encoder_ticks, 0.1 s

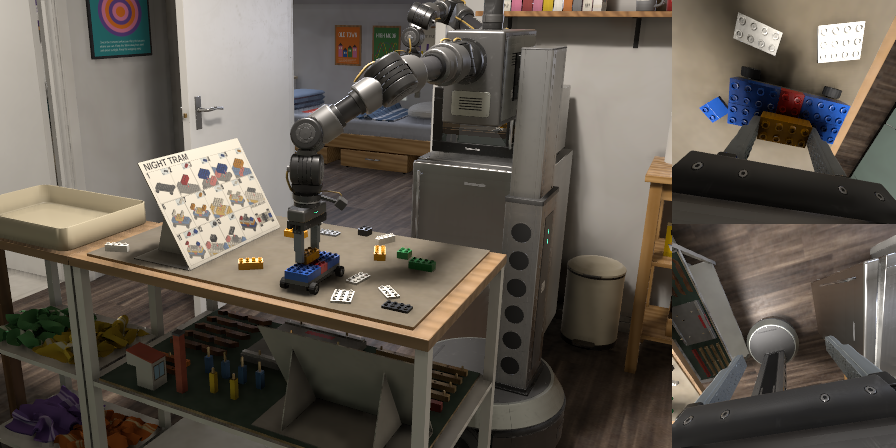R joints 118 35 -98 132 -80 22 -172, 403 -218 350, 0 0 -100, 0 -100 0, 110. L joints 75 91 -116 63 -52 17 70, 225 793 81, 0 0 -100, -3 100 0, 63. Torso joints 821. Base. Camera -608 2130 637, 47 -83 -29, -87 -49 0
3389,2445,929,3553,1135,2299,87,110,2902,3080,729,2767,1454,2245,2847,63,821,0,0,2048

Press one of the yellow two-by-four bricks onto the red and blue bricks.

3390,2446,929,3552,1134,2301,86,110,2902,3081,732,2767,1449,2245,2844,53,821,0,0,2048
